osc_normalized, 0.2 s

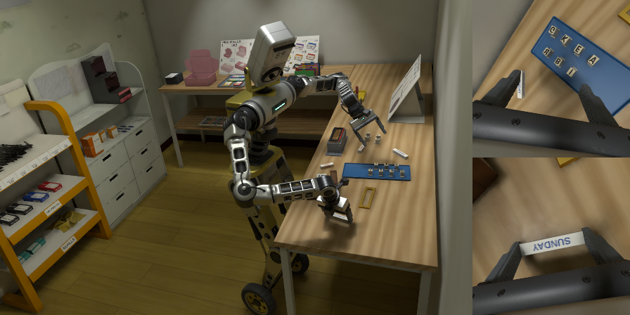R 441 -159 18, 2 41 -91, 100 -4 0, 91. L 419 272 154, 53 6 -85, -64 -63 -45, 90. Base. Camera 995 -1326 1009, -58 66 -47, 79 60 -14

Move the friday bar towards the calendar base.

[-0.001, -0.005, 0.004, 0.000, 0.000, 0.000, -0.96, 0.017, -0.200, -0.006, -0.027, 0.016, -0.028, -1.00, 0.000, 0.000, 0.000]
